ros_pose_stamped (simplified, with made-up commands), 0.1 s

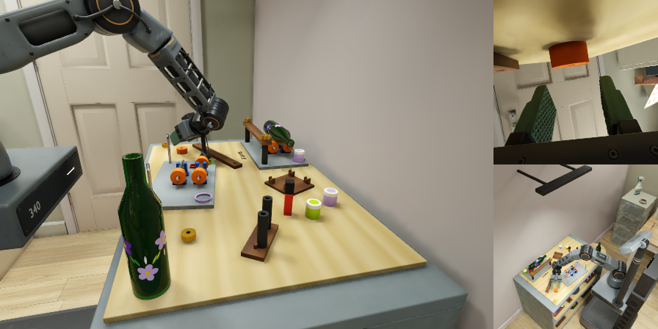R 433 365 65, -52 67 -53, -79 -61 0, 50. Base. Camera 444 -528 317, 21 90 -37, 97 -22 1
pose: {position: {x: 0.4325, y: 0.3647, z: 0.0645}, orientation: {x: -0.784, y: 0.386, z: 0.436, w: 0.213}}
gripper: {position: 0.0498}
base: {forward: 0.0000, left: 0.0000, turn_left: 0.000}

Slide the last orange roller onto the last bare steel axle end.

pose: {position: {x: 0.4326, y: 0.3648, z: 0.0504}, orientation: {x: -0.784, y: 0.387, z: 0.436, w: 0.212}}
base: {forward: -0.0001, left: 0.0000, turn_left: 0.000}
